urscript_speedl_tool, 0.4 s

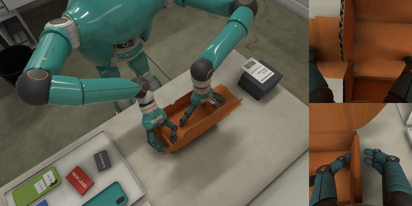R 5 764 273, 36 72 -60, -84 -3 -55, 29, tips 0 -30 145, 12 16 145, -12 15 145. L 152 796 418, 12 98 -14, -82 2 -57, 126, tips 0 102 125, 12 -101 129, -12 -103 128. Base. Camera 794, -4 86 51, 100 5 0

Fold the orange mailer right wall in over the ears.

speedl(in_tool([-0.002, 0.015, 0.002, 0.00, 0.00, 0.00]), a=5) # right
rq_move(221) # right
set_thumb([0.000, 0.014, -0.004]) # right
set_index([0.000, 0.000, 0.000]) # right
set_middle([0.000, 0.000, 0.000]) # right
speedl(in_tool([0.000, 0.000, 0.000, 0.00, 0.00, 0.00]), a=5) # left
rq_move(0) # left
set_thumb([0.000, 0.000, 0.000]) # left
set_index([0.000, 0.000, 0.000]) # left
set_middle([0.000, 0.000, 0.000]) # left
set_base([0.000, 0.000, 0.000])
